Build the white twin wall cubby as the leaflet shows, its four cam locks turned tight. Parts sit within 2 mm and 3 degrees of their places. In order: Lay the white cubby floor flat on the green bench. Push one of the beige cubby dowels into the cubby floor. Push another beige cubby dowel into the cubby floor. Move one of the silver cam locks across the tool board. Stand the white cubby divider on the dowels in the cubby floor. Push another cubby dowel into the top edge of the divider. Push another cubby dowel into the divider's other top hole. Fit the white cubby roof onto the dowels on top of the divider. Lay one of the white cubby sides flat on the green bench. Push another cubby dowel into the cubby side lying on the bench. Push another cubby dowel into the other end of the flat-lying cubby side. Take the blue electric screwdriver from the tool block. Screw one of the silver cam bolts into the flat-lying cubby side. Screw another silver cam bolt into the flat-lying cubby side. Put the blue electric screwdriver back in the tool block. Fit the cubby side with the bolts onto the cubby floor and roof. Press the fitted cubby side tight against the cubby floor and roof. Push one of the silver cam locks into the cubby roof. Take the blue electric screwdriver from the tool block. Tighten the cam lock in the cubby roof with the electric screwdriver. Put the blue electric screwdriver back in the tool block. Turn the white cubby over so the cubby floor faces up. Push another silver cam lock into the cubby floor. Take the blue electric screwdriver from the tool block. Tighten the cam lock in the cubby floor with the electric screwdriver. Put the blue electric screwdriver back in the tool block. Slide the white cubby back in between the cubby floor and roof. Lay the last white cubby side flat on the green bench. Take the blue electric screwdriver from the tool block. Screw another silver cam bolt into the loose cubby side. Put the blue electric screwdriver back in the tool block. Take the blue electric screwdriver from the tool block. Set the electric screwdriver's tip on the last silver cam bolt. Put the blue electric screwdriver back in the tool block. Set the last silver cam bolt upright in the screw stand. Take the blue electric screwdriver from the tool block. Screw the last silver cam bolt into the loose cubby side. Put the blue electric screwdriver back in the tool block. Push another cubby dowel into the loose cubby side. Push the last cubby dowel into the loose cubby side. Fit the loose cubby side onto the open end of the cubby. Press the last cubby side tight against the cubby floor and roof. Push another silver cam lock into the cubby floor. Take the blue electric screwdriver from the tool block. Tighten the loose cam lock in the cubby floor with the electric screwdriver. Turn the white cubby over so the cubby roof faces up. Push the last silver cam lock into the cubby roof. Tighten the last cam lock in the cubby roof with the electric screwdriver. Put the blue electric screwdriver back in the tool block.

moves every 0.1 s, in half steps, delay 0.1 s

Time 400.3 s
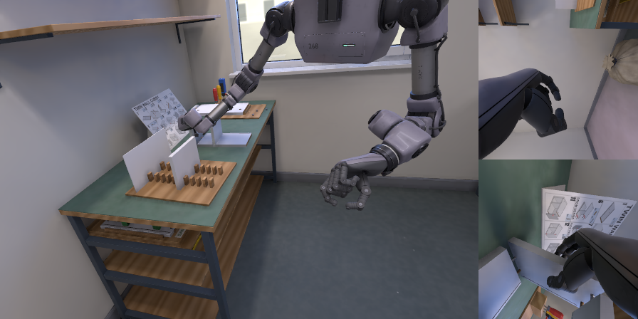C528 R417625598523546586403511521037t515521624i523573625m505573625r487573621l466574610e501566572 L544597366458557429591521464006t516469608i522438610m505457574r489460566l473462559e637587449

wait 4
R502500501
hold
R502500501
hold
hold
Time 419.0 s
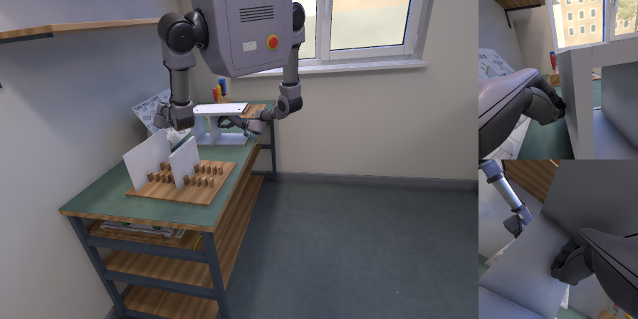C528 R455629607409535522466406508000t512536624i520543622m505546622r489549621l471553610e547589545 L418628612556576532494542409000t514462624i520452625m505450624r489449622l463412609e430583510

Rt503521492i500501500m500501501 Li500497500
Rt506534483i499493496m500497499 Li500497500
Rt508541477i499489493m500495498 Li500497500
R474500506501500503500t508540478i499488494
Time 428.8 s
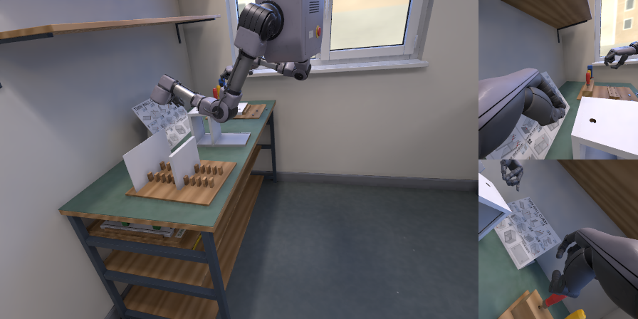C528 R471591688448584515415450481013t516527609i523566609m505544574r489540566l473538559e586572645 L412589594536575556540542418000t514462623i520452625m505450624r489449622l463412609e474579513

R568560539489522485500 Li500498500
R571560542489522485500
R573562543490522483500
R571562542490522483500
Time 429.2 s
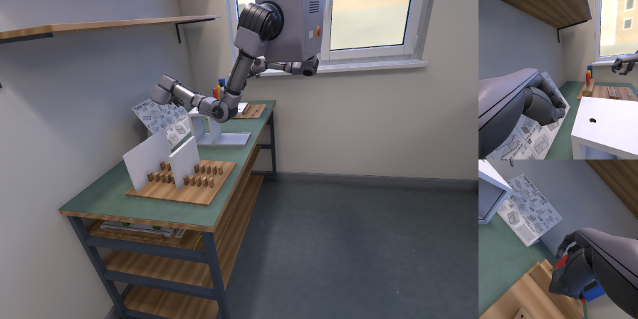C528 R487605697461591515408460499013t516527609i523566609m505544574r489540566l473538559e596568646 L412589594536575556540542418000t514462623i520452625m505450624r489449622l463412609e474579513

R569560542489522485500
R570562544487524484500
R570560544487522484500
R570560544490522483500 Lt501497499
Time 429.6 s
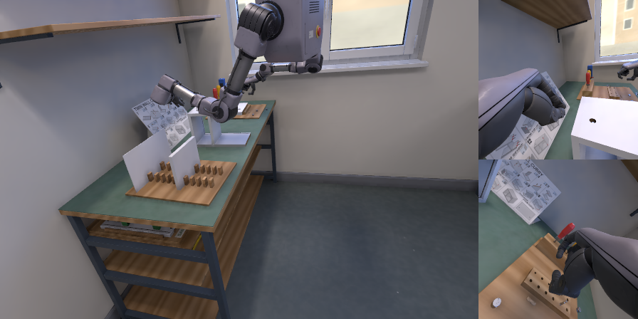C528 R502618706474596512406472518013t516527609i523566609m505544574r489540566l473538559e600565647 L412589594536575556540542418000t514462623i520452625m505450624r489449622l463412609e474579513

R571562542490522483500 Li500497500
R571564542488524482500 Li500497500
R569562543490522483500 Li500497500
R569560543489522485500 Li500497500
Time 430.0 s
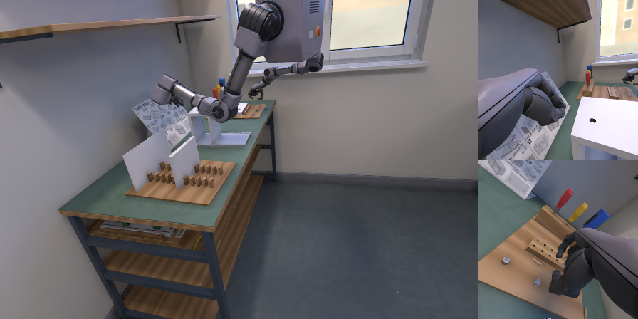C528 R518631715488599507408486535013t516527609i523566609m505544574r489540566l473538559e599565648 L412589594536575556540542418000t514462623i520452625m505450624r489449622l463412609e474579513

R564556539489520485500 Li500497500
R555548534493518486500 Li500498500
R538532524496512490500 Li500498500
R523518514498508495500
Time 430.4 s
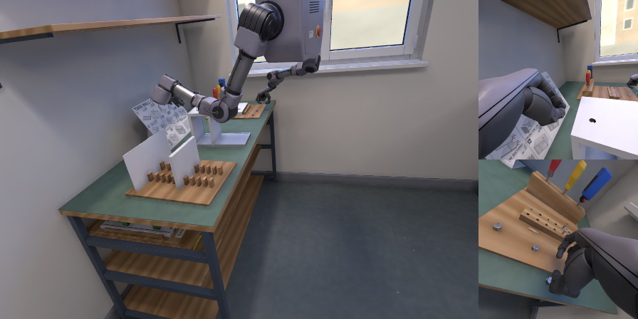C528 R531643723498600501413498549013t516527609i523566609m505544574r489540566l473538559e594566649 L412589594536575556540542418000t514462623i520452625m505450624r489449622l463412609e474579513

R510508506499504497500 Li500497500
Li500497500
Li500497500
Li500497500
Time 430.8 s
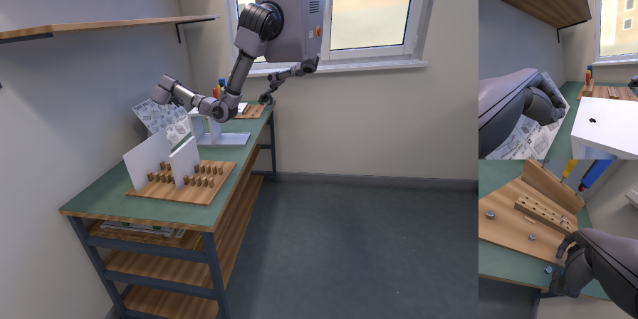C528 R533644725500600500414500551013t516527609i523566609m505544574r489540566l473538559e594566649 L412589594536575556540542418000t514462623i520452625m505450624r489449622l463412609e474579513

Li500497500
Li500497500
Li500497500
Li500497500
R500502500 Li500498500
R500516500
R498530499
R499532497 Li500497500
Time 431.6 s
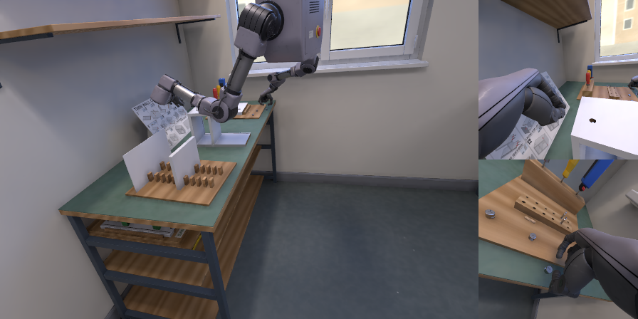C528 R533646725500600500414500551013t516527609i523566609m505544574r489540566l473538559e591567648 L412589595536575556540542418000t514462623i520452625m505450624r489449622l463412609e474579513

R500526500 Li500497500
R502522501 Li500497500
R500518500 Li500497500
R503514499 Li500497500
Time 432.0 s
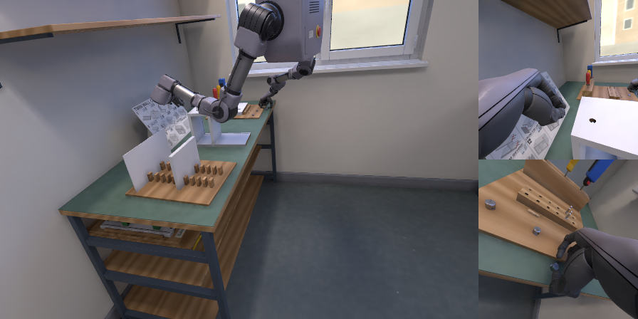C528 R533651725499600500414499551012t516527609i523564608m505544574r489540566l473538559e587569648 L412589595536575556540542418000t514462623i520452625m505450624r489449622l463412609e474579513

Ri500503503 Li500497500
R506510496499500497500i500504504 Li500497500
Ri500504505 Li500498500
Rt500502500i500503504
Rt500506500i500499503
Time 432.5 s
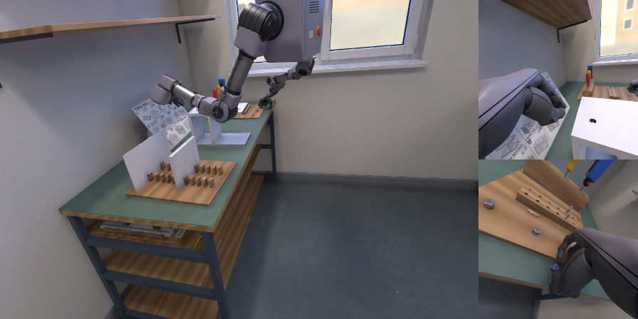C528 R532652725499600500414499550011t516527609i522563607m505544574r489540566l473538559e587569648 L412589595536575556540542418000t514462623i520452625m505450624r489449622l463412609e474579513

R506512496i500498503 Li500497500
Li500497500
Rt500503500i500498503 Li500497500
Ri500498502 Li500497500
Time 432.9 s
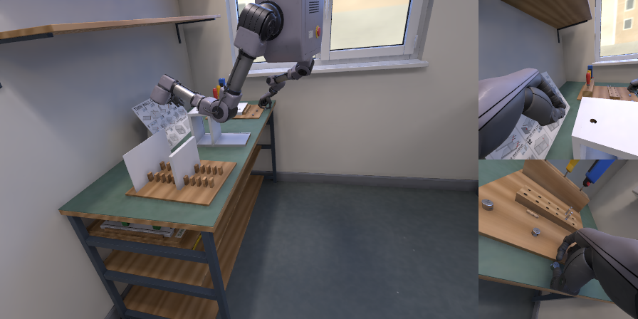C528 R532651725499600500414499550004t516533609i522560608m505544574r489540566l473538559e587569648 L412589595536575556540542418000t514462623i520452625m505450624r489449622l463412609e474579513

Rt500503500i500498502 Li500497500
Rt500503500i500497502 Li500497500
Rt500504500 Li500498500
Rt500504500
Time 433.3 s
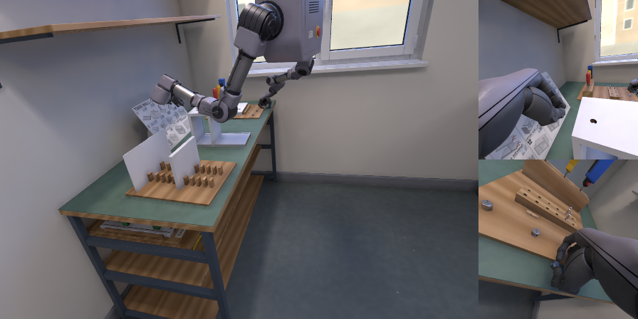C528 R531651725499600501414499551001t516535609i522559608m505544574r489540566l473538559e587569648 L412589595536575556540542418000t514462623i520452625m505450624r489449622l463412609e474579513

Rt500501498i500500501r500500499
Rt501503497i500498499m500500497r500500497l500500498 Li500497500
Li500497500
Ri500497500m500500497r500500497l500500497 Li500497500
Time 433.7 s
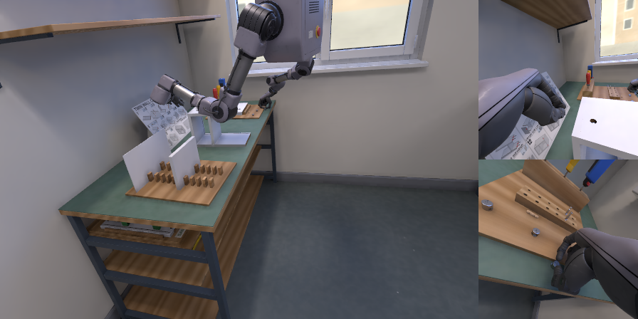C528 R532652725499600500414499551001t516536608i522560607m505544572r489540564l473538558e587569648 L412589595536575556540542418000t514462623i520452625m505450624r489449622l463412609e474579513

Rm500500497r500500497 Li500497500
Rm500500497r500500497l500500498 Li500497500
Rm500500497r500500497l500500498 Li500497500
Rm500500497r500500497l500500498 Li500498500
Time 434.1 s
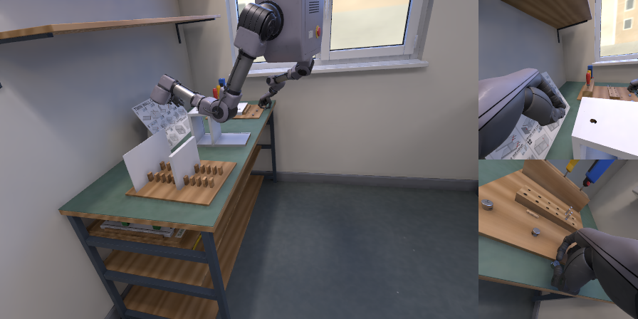C528 R532652725499600500414499551001t516536608i522560607m505544568r489540561l473538555e587569648 L412589595536575556540542418000t514462623i520452625m505450624r489449622l463412609e474579513

Li500498500
Rt500502499m500500497r500501498l500501498
R511506494 Li500497500
R511498494 Li500497500
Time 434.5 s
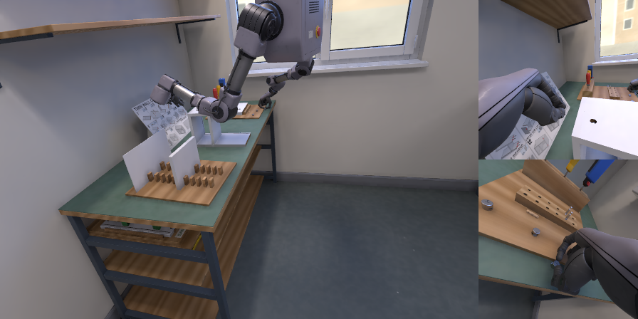C528 R532651725499600500414499551001t516536608i522560608m505544565r488541558l473538553e587569648 L412589595536575556540542418000t514462623i520452625m505450624r489449622l463412609e474579513

R510492496m500501500r500501499l500501499 Li500497500
R505484498m500501500 Li500497500
R499472502i500496498 Li500497500
R499468502 Li500497500
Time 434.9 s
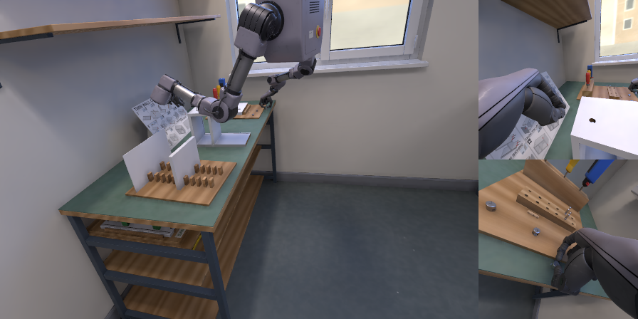C528 R533648724500600500414500551001t516536608i522559609m505545564r488542557l472539552e591568648 L412589594536575556540542418000t514462623i520452625m505450624r489449622l463412609e474579513

R501476498 Li500498500
R501486498 Li500498500
R500494500
Li500497500
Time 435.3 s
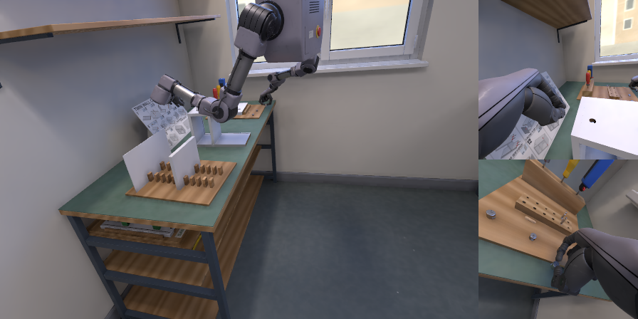C528 R533644724500600500414500551002t515535608i522559608m505545564r488542557l472539552e594566649 L412589594536575556540542418000t514462623i520452625m505450624r489449622l463412609e474579513

Li500497500
Li500497500
Li500497500
Li500497500
Li500497500
Li500498500
Li500498500
hold
R498500499 Li500497500
R487502505 Li500497500
R476502512 Li500497500
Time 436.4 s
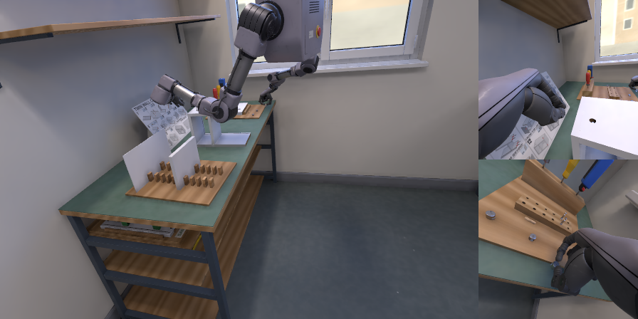C528 R532644725500600500414500551002t515535608i522559608m505545564r488542557l472539552e592566649 L412589594536575556540542418000t514462623i520452625m505450624r489449622l463412609e474579513

R469500513 Li500497500
R471500514 Li500497500
R473502513 Li500497500
R471502514 Li500498500
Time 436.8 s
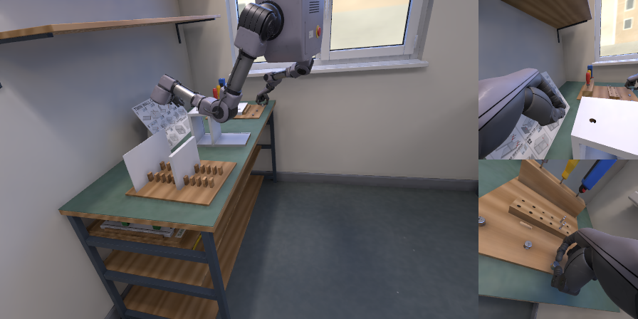C528 R526645727500600500414500551002t515535608i522559608m505545564r488542557l472539552e584568650 L412589594536575556540542418000t514462623i520452625m505450624r489449622l463412609e474579513

R473502513
R478504511
R487506505 Li500497500
R493508501 Li500497500
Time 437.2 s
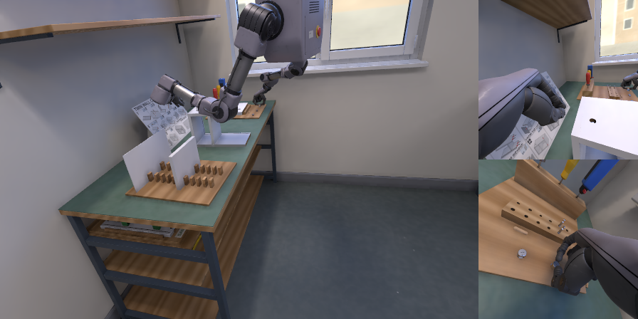C528 R521645730500600500414500551002t515535608i522559608m505545564r488542557l472539552e577568651 L412589595536575556540542418000t514462623i520452625m505450624r489449622l463412609e474579513

R498510499 Li500497500
R500508500 Li500497500
R502510501 Li500497500
R502510501 Li500497500
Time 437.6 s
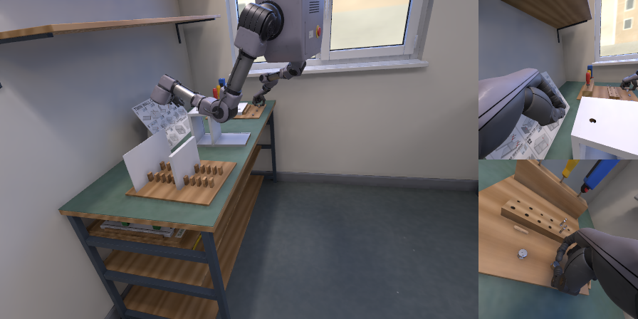C528 R521648730500600500414500551002t515535608i522559608m505545564r488542557l472539552e575568651 L412589594536575556540542418000t514462623i520452625m505450624r489449622l463412609e474579513

Li500498500
hold
R500500500
Li500497500
Li500497500
Li500497500
Li500497500
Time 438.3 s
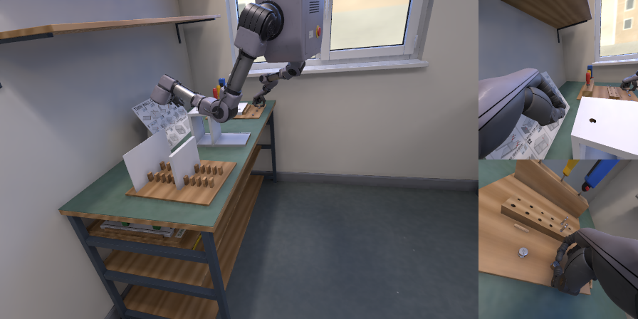C528 R521648730500600500414500551002t515535608i522559608m505545564r488542557l472539552e574568651 L412589594536575556540542418000t514462623i520452625m505450624r489449622l463412609e474579513

Li500497500
Li500497500
Li500498500
Rt501502500
Rt500501500i500499500
Rt500499500i500501500 Li500497500
Li500497500
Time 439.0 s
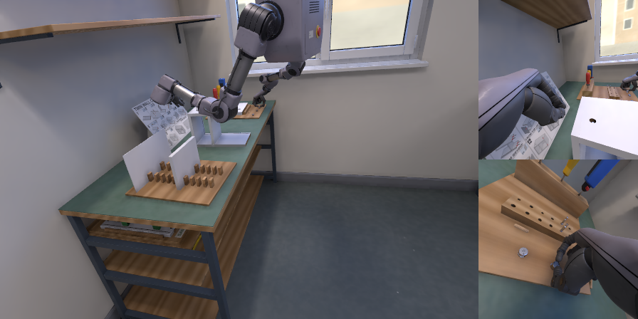C528 R521648730500600500414500551002t516535609i522558608m505545564r488542557l472539552e574568651 L412589594536575556540542418000t514462623i520452625m505450624r489449622l463412609e474579513

Ri500502500 Li500497500
Rt500495500i500505501m500499504r500499503l500499503 Li500497500
Rt500493500i501506501m500500506r500499505l500499504 Li500497500
Rm500499507r500498506l500499505 Li500498500
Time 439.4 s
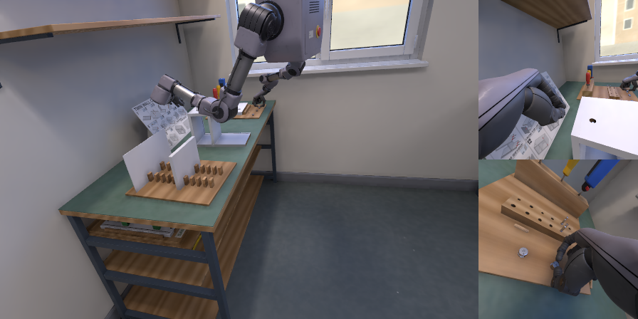C528 R521648730500600500414500551006t515532608i522562609m505544566r488541558l473539554e574568651 L412589594536575556540542418000t514462623i520452625m505450624r489449622l463412609e474579513

Rt500496500m500500506r500499505l500499504 Li500498500
Rr500500504l500499503
R499502502m500500502 Li500497500
R497506501m500500501l500500501 Li500497500
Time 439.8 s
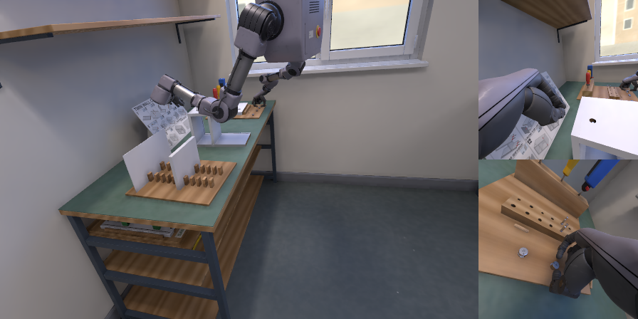C528 R521648730500600500414500551013t515527608i523566609m505544573r489540565l473537559e574568651 L412589594536575556540542418000t514462623i520452625m505450624r489449622l463412609e474579513

R495510502r500500501 Li500497500
R497508501 Li500497500
Li500497500
R501502498 Li500497500
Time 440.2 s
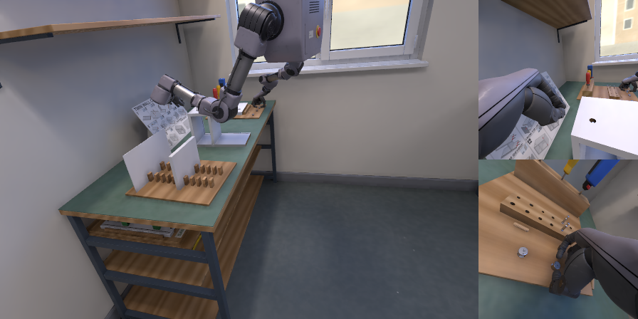C528 R521650730500600500414500551013t515527608i523566609m505544574r489540566l473538559e572568652 L412589594536575556540542418000t514462623i520452625m505450624r489449622l463412609e474579513

Li500498500
Rt500502500i500499500
Rt500505500i499495500
Li500497500
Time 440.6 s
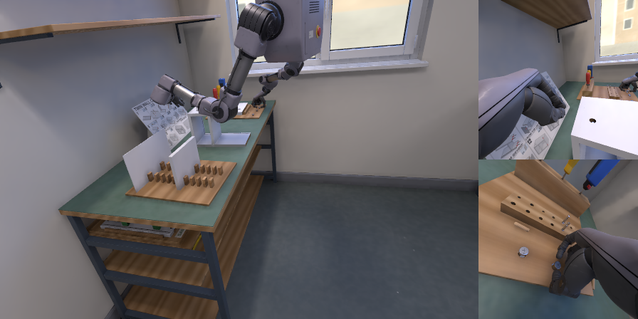C528 R521650730500600500414500551012t515528608i523565609m505544574r489540566l473538559e572568652 L412589594536575556540542418000t514462623i520452625m505450624r489449622l463412609e474579513

Ri500495500 Li500497500
Rt500502500i499495500 Li500497500
Rt500502500i500495500 Li500497500
Rt500502500i500495500 Li500497500
